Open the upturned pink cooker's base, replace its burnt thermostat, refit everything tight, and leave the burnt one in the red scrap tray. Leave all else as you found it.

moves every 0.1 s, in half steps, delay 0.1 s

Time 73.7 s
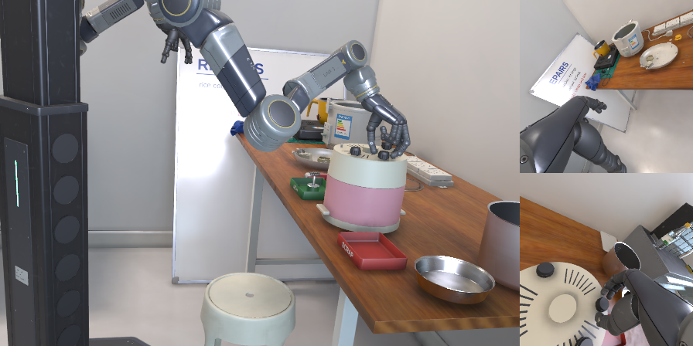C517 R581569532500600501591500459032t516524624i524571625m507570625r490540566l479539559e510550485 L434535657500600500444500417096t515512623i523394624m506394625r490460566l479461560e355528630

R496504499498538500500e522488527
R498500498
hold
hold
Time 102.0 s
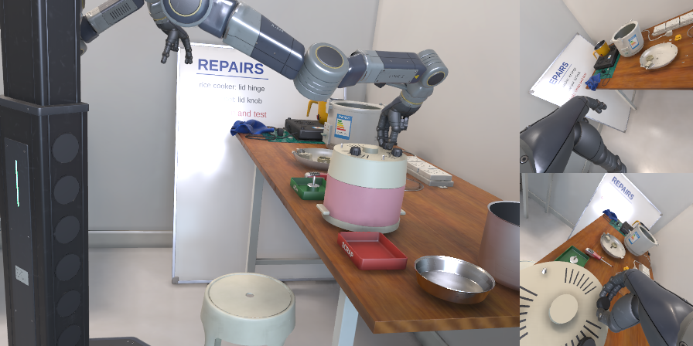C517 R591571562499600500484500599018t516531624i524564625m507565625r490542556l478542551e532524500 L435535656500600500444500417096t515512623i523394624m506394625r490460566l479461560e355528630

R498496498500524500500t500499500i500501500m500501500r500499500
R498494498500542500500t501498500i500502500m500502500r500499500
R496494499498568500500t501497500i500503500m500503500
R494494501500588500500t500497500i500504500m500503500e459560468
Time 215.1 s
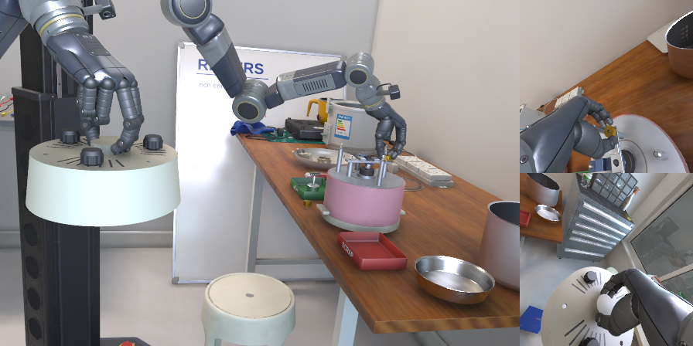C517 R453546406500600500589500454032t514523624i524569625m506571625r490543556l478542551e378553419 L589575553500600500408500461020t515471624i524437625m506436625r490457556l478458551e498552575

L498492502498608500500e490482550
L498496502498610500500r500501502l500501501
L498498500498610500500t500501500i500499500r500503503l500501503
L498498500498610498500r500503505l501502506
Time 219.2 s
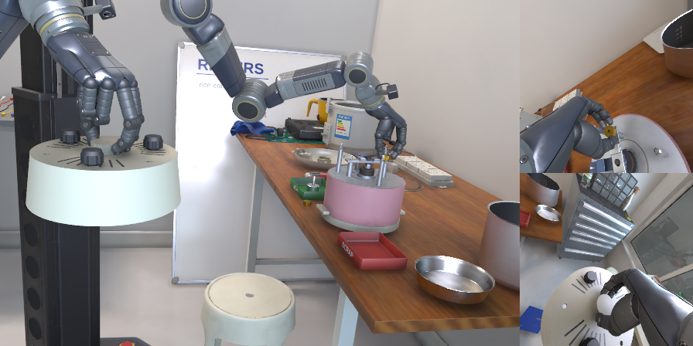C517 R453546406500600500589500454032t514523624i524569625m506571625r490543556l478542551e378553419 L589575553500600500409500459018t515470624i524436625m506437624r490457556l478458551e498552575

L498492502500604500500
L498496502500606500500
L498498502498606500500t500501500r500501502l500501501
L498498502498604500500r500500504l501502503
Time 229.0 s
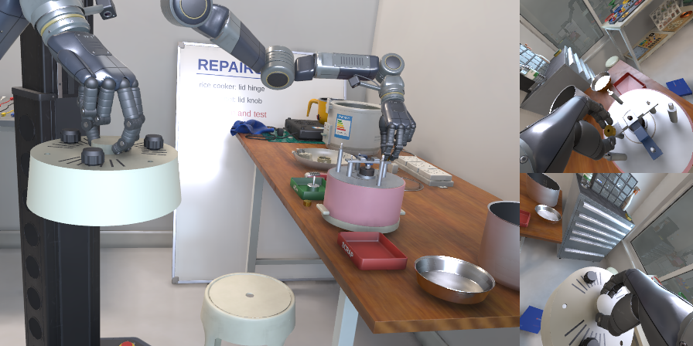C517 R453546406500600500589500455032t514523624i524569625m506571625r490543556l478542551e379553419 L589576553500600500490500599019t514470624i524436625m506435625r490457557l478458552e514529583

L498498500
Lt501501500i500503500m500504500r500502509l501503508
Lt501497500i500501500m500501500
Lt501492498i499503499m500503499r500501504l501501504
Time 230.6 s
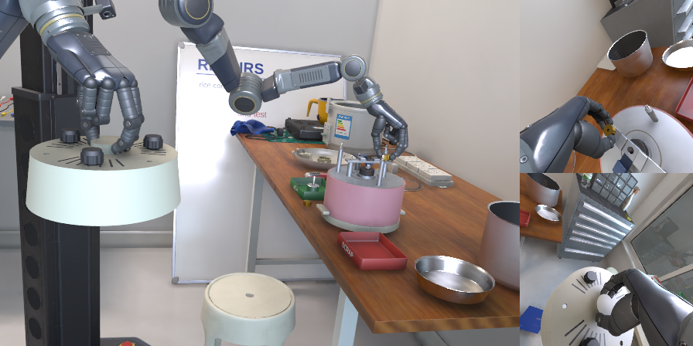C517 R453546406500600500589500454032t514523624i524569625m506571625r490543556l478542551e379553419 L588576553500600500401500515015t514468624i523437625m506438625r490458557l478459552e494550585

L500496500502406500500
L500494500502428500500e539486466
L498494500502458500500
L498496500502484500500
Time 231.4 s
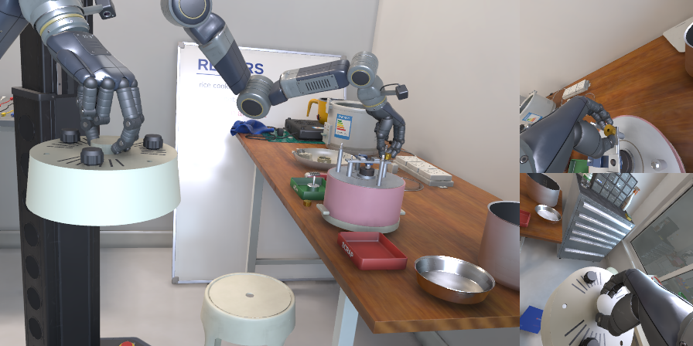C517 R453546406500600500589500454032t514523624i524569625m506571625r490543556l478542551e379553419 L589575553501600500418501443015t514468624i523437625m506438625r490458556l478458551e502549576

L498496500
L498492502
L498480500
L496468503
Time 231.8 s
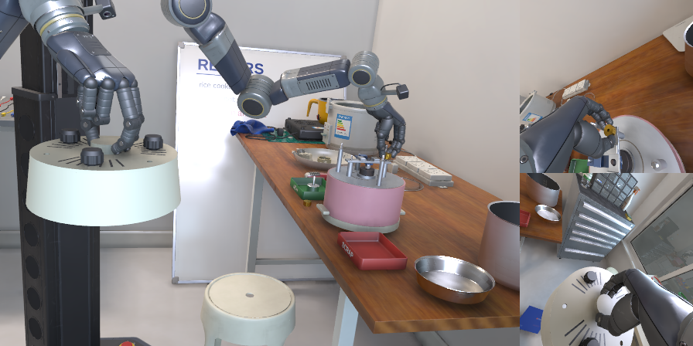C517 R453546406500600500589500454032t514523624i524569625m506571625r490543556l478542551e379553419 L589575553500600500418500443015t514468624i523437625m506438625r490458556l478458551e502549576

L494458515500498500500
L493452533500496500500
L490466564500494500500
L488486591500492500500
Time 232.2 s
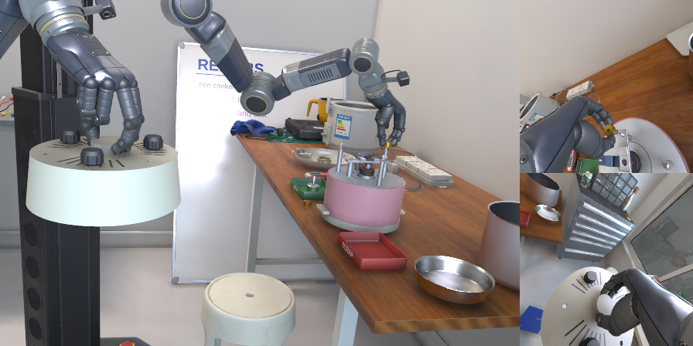C517 R453546406500600500589500454032t514523624i524569625m506571625r490543556l478542551e379553419 L588566556500600500418500442015t514468624i523437625m506438625r490458556l478458551e503547577

L486498605500490500500e472502539
L484502606500490500500e470502539
L484514604500490500500
L485530597500488500500
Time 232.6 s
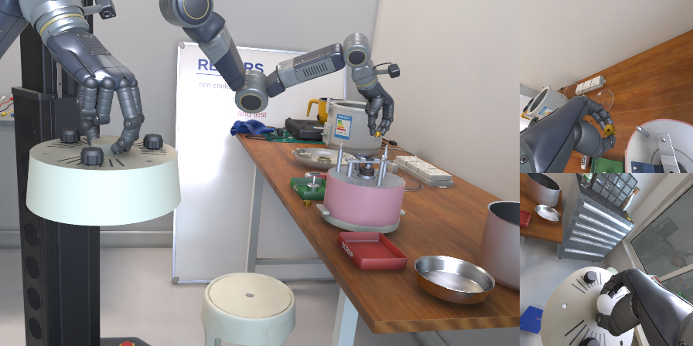C517 R453546406500600500589500455032t514523624i524569625m506571625r490543556l478542551e379553419 L585565577500600500423500437015t514468624i523437625m506438625r490458556l478458551e497547585

L489550585500488500500
L491568570502490500500
L492586550502492500500
L493596531500494498500e470522492
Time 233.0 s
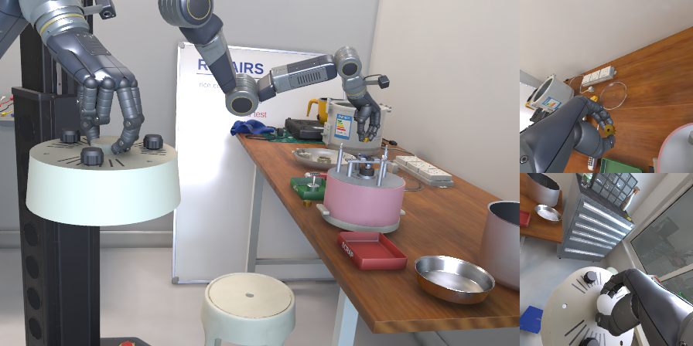C517 R453546406500600500589500454032t514523624i524569625m506571625r490543556l478542551e379553419 L583576596500600500428500431015t514468624i523437625m506438625r490458556l478458551e490551587

L495600521500494498500
L497600517
L496600511500496500500
L496596511500494500500
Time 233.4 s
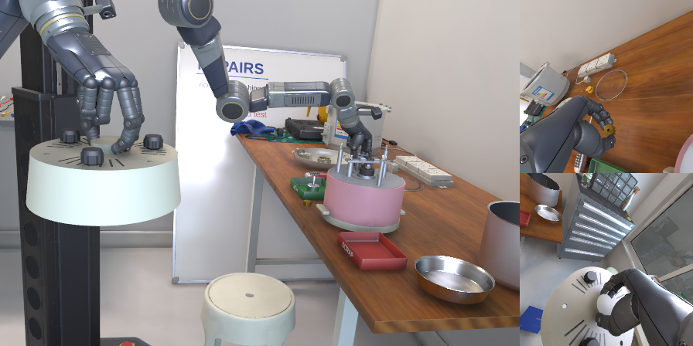C517 R453546406500600500589500454032t514523624i524569625m506571625r490543556l478542551e379553419 L582598602500600500431500428015t514468624i523437625m506438625r490458556l478458551e485556585

L497578509
L499558504
Rt503528491 L498536502m499505497r500499499e502498500
L498518500
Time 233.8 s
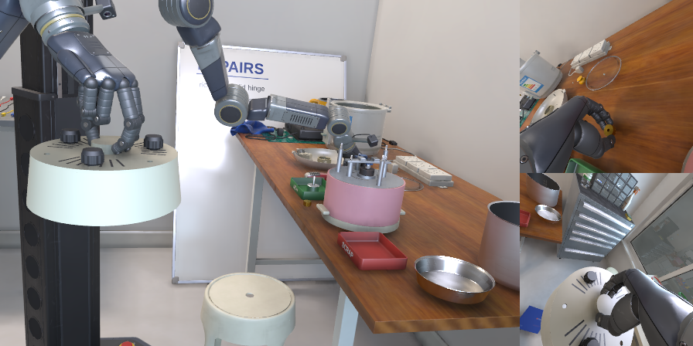C517 R453546406500600500589500454032t514523624i524569625m506571625r490543556l478542551e379553419 L582616604499600500433500426015t514468624i523437625m506438625r490458556l478458551e485557582

L498506500
L498502500
L498500500
hold
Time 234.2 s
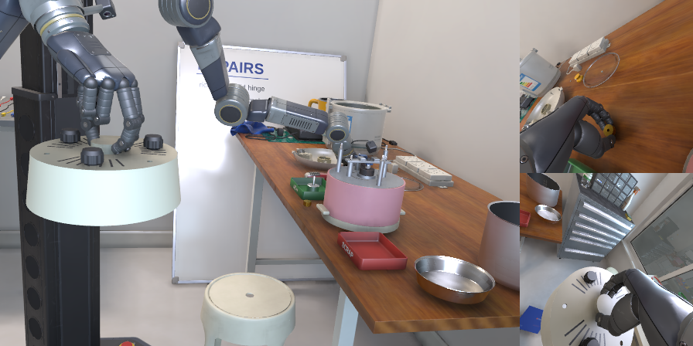C517 R453546406500600500589500454032t514523624i524569625m506571625r490543556l478542551e379553419 L582619604500600500433500426015t515468624i523437625m505439624r490457556l478458551e485557582

hold
Lt501493498i500504499m500503499
Lt500499500i500501500m500501500
Lt500501500i500499500m500499500
Lt500502500i500497500m500497500
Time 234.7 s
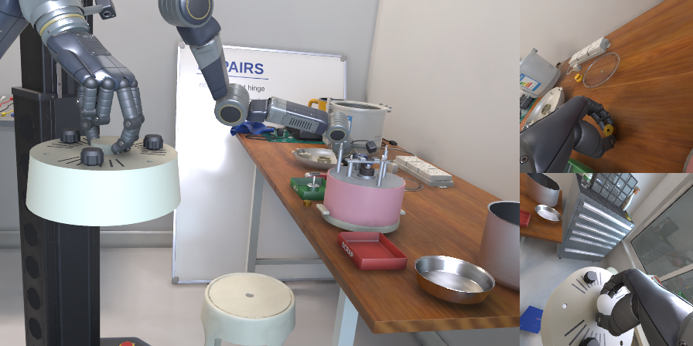C517 R453546406500600500589500454032t514523624i524569625m506571625r490543556l478542551e379553419 L582619604500600500433500426016t514469624i524437625m505438624r490457556l478458551e485557582

Lt500503500i500496500m500496500
Lt500503500
Lt500504500m500498500r500501502l500501501
Lt501503500i500499500m500498500r500502506l500501503
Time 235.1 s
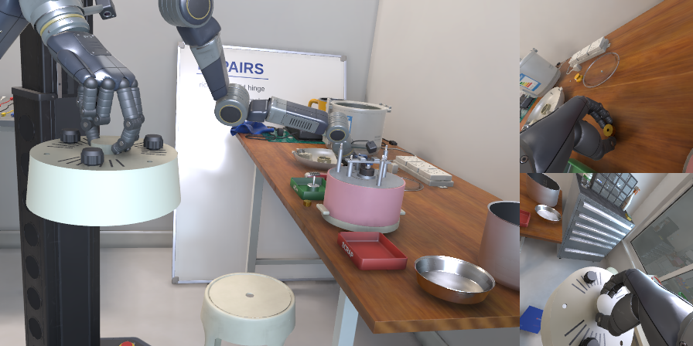C517 R453546406500600500589500454032t514523624i524569625m506571625r490543556l478542551e379553419 L582619604500600500433500426023t514472624i524433625m505434624r490457556l478458551e485557582

Li500499500m501498501r500501505
Li500499500r500501503l501501505
L498496500r500502504
L498486500t500501500m500499500l500500503
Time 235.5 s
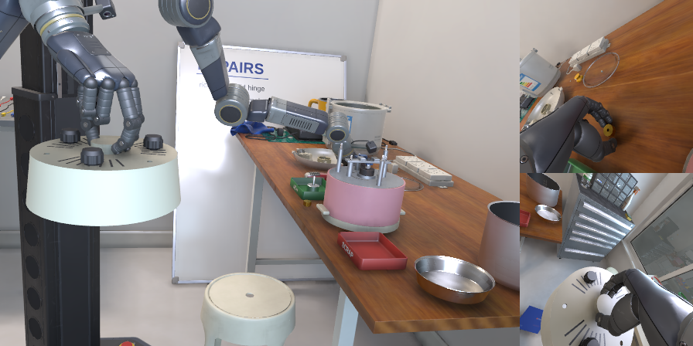C517 R453546406500600500589500454032t514523624i524569625m506571625r490543556l478542551e379553419 L582619604500600500433500426027t515474624i524432625m506432625r490459561l478460555e485557582

L498472500500502500500l500500502
L498450498500506500500r500500502
L497428496500514500500
L496406490500532500500r500499501l501500501e482496525
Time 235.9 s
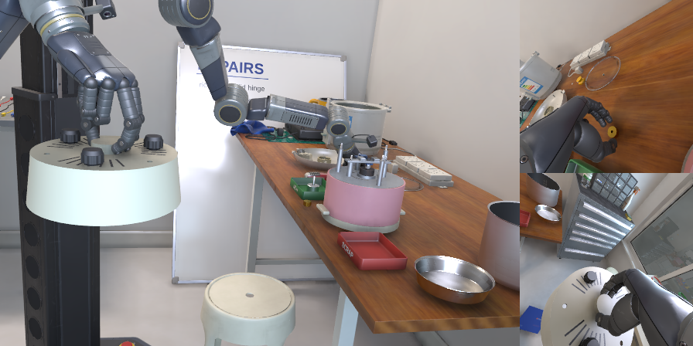C517 R453546406500600500589500454032t514523624i524569625m506571625r490543556l478542551e379553419 L582613603500600500431500427029t515475624i524432625m506431625r490461565l478460558e484557583

L494392487500548500500e481490533
L494388485500556500500e487482536
L495388479500560500500l500501501e498474539
L493394467500568500500e504470542
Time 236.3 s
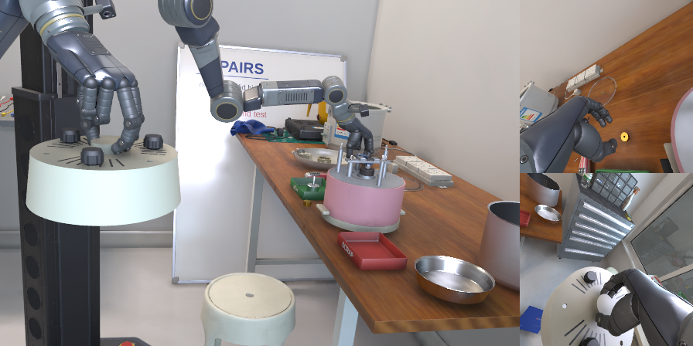C517 R453546406500600500589500455032t514523624i524569625m506571625r490543556l478542551e379553419 L581591601500600501412500452029t515475624i524432625m506431625r490460566l479460559e481555589

L490404451498580500500
L485420429498590502500
L482442412498598502500
L480466398498600500500
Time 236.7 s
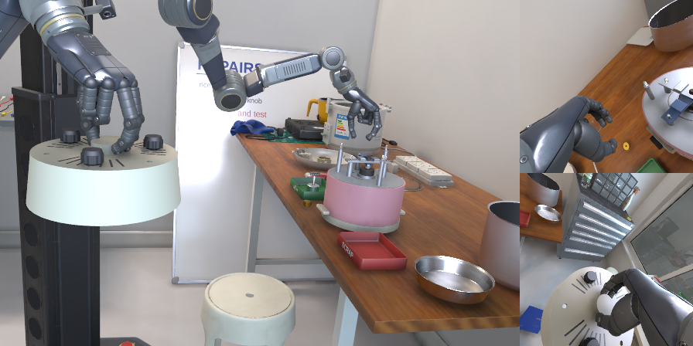C517 R453546406500600500589500454032t514523624i524569625m506571625r490543556l478542551e379553419 L579570590500600501400500509029t515475624i524432625m506431625r490460566l479461560e482549597

L479484392498600500500e535474505
L479494388498598500500e546470497
L479498392498594500500
L478502400498586502500
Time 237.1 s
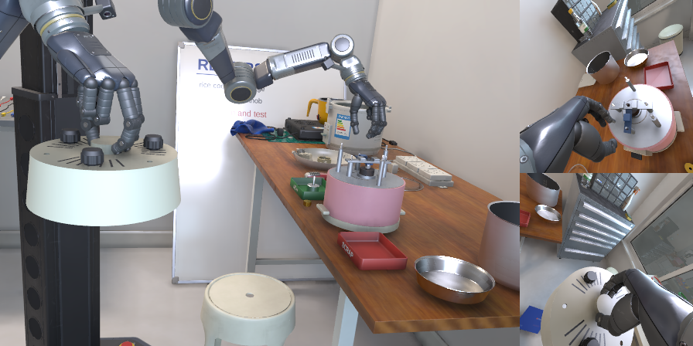C517 R453546406500600500589500454032t514523624i524569625m506571625r490543556l478542551e379553419 L575565567500600501433500574029t515475624i524432625m506431625r490460566l478461560e490543598

L483504420498570502500
L491508455500540500500
L494510485500516500500
L496506499
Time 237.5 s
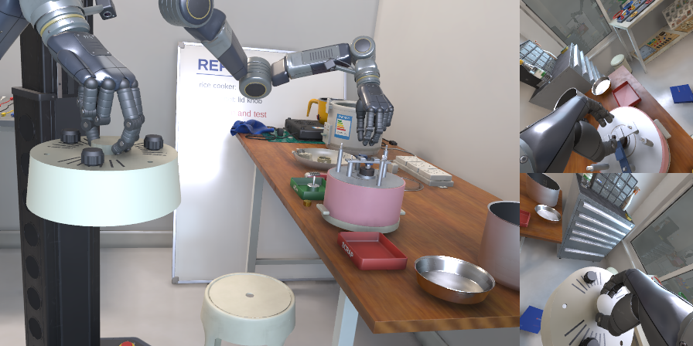C517 R453546406500600500589500454032t514523624i524569625m506571625r490543556l478542551e378553419 L573567550500600501477499597029t515475624i524432625m506431625r490460566l478461560e500539593

hold
L498500500
hold
hold
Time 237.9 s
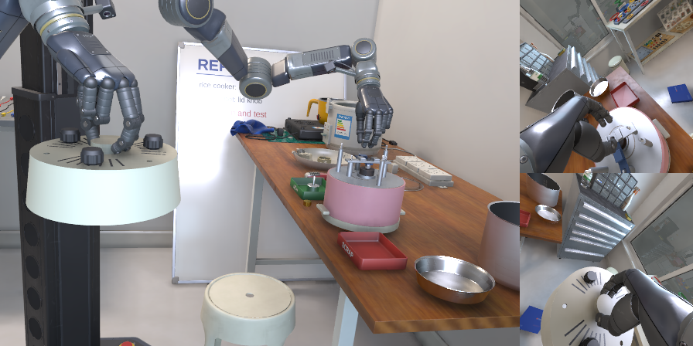C517 R453546406500600500589500454032t514523624i524569625m506571625r490543556l478542551e378553419 L572568550500600500479499598029t515475624i524432625m506431625r490460566l479461560e500539593

hold
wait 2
L498504500
L498510500
L498524500
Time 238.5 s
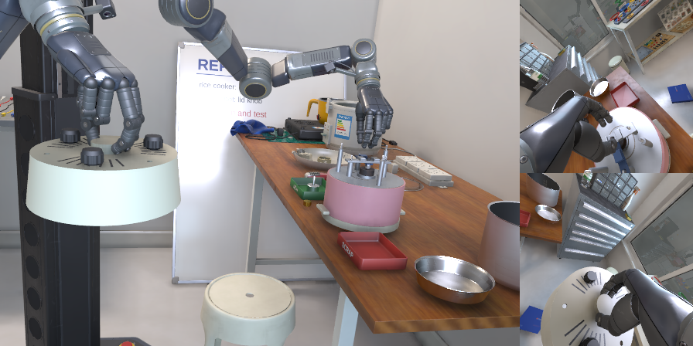C517 R453546406500600500589500454032t514523624i524569625m506571625r490543556l478542551e378553419 L572568550500600500479499598029t515475624i524432625m506431625r490460566l479461560e500539593

L498538500500502498500
L496538499
L498528500
L498518500
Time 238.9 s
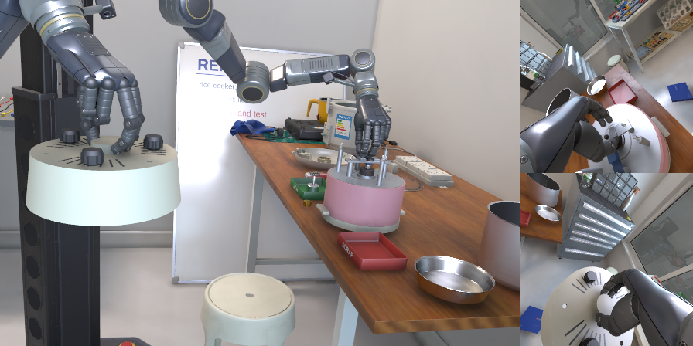C517 R453546406500600500589500454032t514523624i524569625m506571625r490543556l478542551e379553419 L572575550500600500480500598029t515475624i524432625m506431625r490460566l478461560e498542591

L498510500
hold
hold
hold
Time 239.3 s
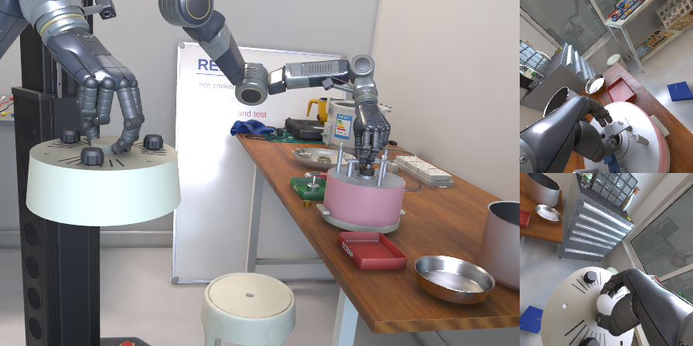C517 R453546406500600500589500454032t514523624i524569625m506571625r490543556l478542551e379553419 L572578550500600500480500598029t515475624i524432625m506431625r490460566l478461560e497543591

hold
hold
Le501494506
L496496501
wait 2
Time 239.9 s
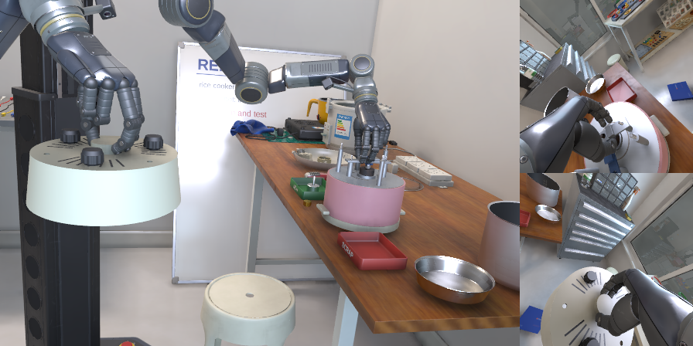C517 R453546406500600500589500454032t514523624i524569625m506571625r490543556l478542551e379553419 L572578550501600501480500598029t515475624i524432625m506431625r490460566l479461560e497542592

L498500500
Lt500497500i500503500m500504500
Lt500496500i500504500m500505500
Li500504500m500505500
Lt500497500i500504500m500505500
Lt500497500i500504500m500505500
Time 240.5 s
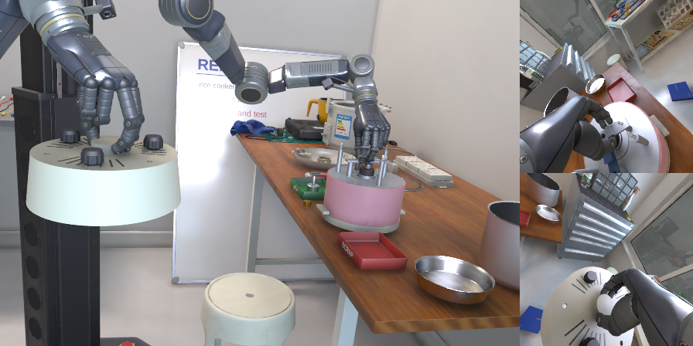C517 R453546406500600500589500454032t514523624i524569625m506571625r490543556l478542551e379553419 L572578550501600500480500598022t515472624i524435625m506435625r490460566l478461560e497542592

Lt500497500i499500500m500499500
Lt500497499i499501499m500502498l500500499
Lt501492498i499504499m500505498r500499498l501500498
L498498500t501489496i500507498m500507497r500500497l501500497
L498494500t501489497r500500497
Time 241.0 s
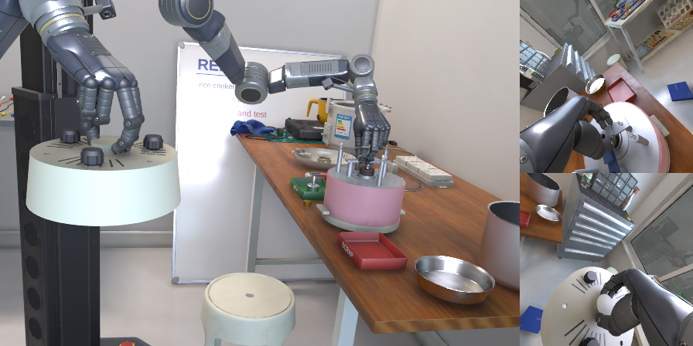C517 R453546406500600500589500454032t514523624i524569625m506571625r490543556l478542551e379553419 L572578550501600500480500598018t515470624i523437625m506437625r490459565l479461559e497542592

L498490500m499507497r500500497l501500497
L496482501m499507498r500500497
L496474501t501489497r500500497l501499498
L496460501r500500497l500500498
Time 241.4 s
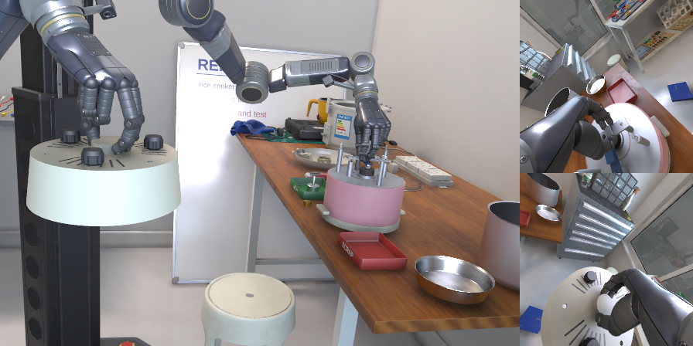C517 R453546406500600500589500454032t514523624i524569625m506571625r490543556l478542551e379553419 L572576550500600500480500598017t515470624i524438625m506437625r490460561l479461555e498542592

L499448506500496500500
L511450531500482500500r500499497l500500498
L526464561500464500500
L537480583500450500500e490488524
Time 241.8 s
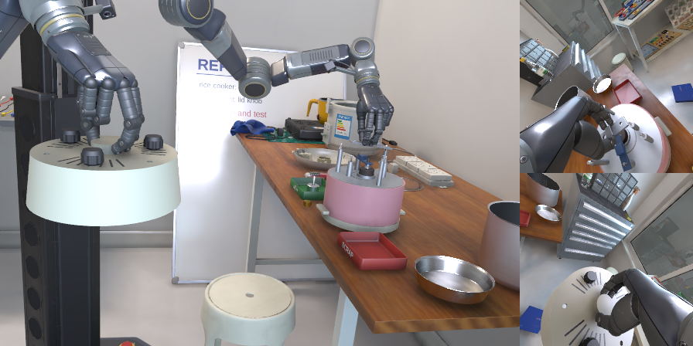C517 R453546406500600500589500454032t514523624i524569625m506571625r490543556l478542551e378553419 L574566554500600501471500596017t515470624i524438625m506437626r490459558l479461553e499539594

L543494595500442500500r500499499l500499499e485492523
L544510598500440500500t504490498i498508498m500502499e484498517
L543526595500440498500t503491498i498506499m500502499r499499499l500499499e483504511
L540554587502440500500i498506499m500503499r499499499l500499499
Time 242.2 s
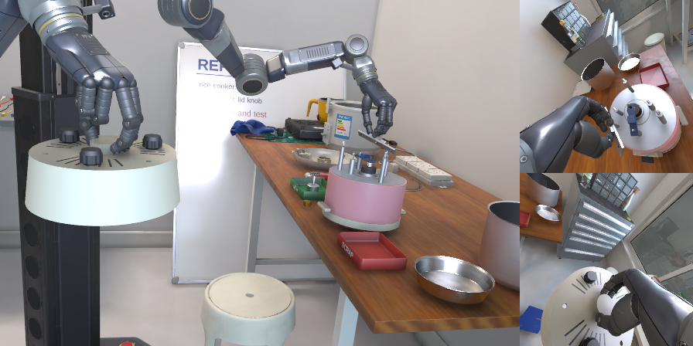C517 R453546406500600500589500454032t514523624i524569625m506571625r490543556l478542551e379553419 L583566574500600500433500575004t514461622i524442624m506443623r490458557l478460552e496537598

L531574566502446500500t501497499i500502500r500498499
L519590546502456498500t499507503i501498501m501498502r500502510l501502509
L511598529502464498500t499505504i501500502m501500503l501502509
L507604517500470500500t499503503i500501501m500501502
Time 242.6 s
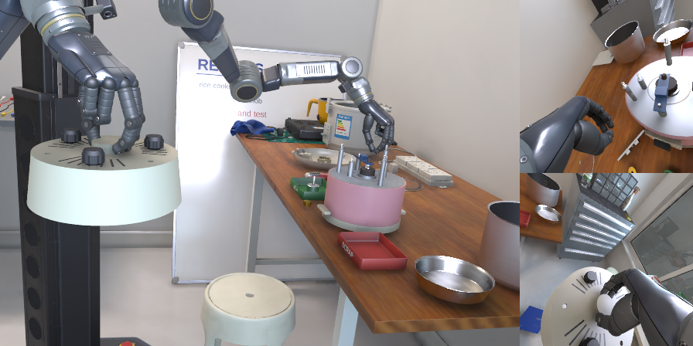C517 R453546406500600500589500455032t514523624i524569625m506571625r490543556l478542551e379553419 L590583588500600500411500545003t515461623i524443624m506444624r490459561l479461556e492542597

L503572508500482500500t500497501i500504501m500504501
L500530500502494498500t500494500i500505500m500505500
L498504498502498498500t500497500i500503500m500501500
Lt501493498i499504498m500504498r500500499l500500499
